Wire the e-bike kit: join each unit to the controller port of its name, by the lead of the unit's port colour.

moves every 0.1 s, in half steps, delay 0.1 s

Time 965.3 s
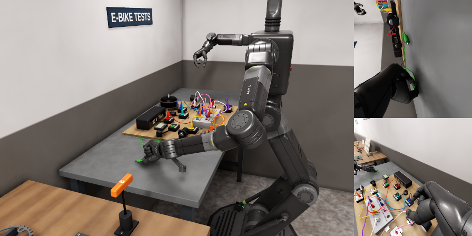C520 R537574693509582443401499484013t515528624i515566625m506543574r490540566l479539559e627536696 L460644513420558514485503401001t515466624i516443625m506456566r490460559l479460553e554582448

Lm500500497r500499498l500499498
hold
Lm500499498r500499499
L500496500
L500484500499500497500
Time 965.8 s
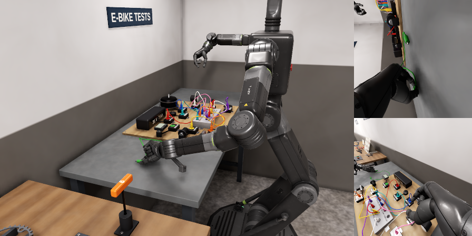C520 R537574693509582443401499484013t515528624i515566625m506543574r490540566l479539559e627536696 L460644513420558514484503401001t515466624i516443625m507455563r490458557l478459551e554582448

L500468500497500493500r499499499l500499500
L497442501498500489500
L498426506497502482500
L504414517496502476500
L510412528495500471500e446394484
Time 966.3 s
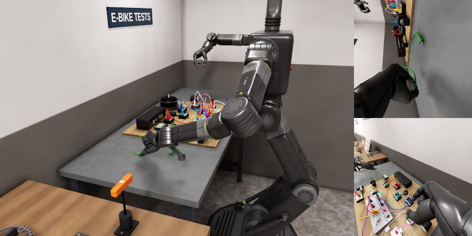C520 R537574693509582443401500484013t515528624i515566625m506543574r490540566l479539559e627536696 L461631515427567514484502401001t515466624i516443625m507455563r490458556l478458551e544564442

L517412540496498466500
L523418553494498461500t502486495
L529422562494498458500t502487496
L533426567495498456500t501486495i502513495
L541438569495498456500t501487496
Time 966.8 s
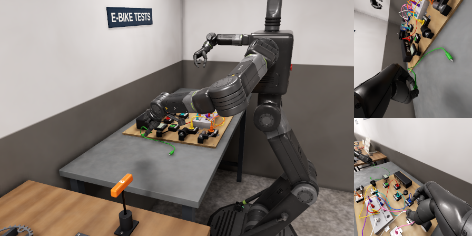C520 R537574693509582443401500484013t515528624i515566625m506543574r490540566l479539559e627536696 L467613527450586509485502401001t515465624i516443625m507455563r490458556l478458551e535553443

L546448572495500456500
L554460575493500455500t502487496
L558470576493500455500
L561480575494500458500
L563488576495500459500
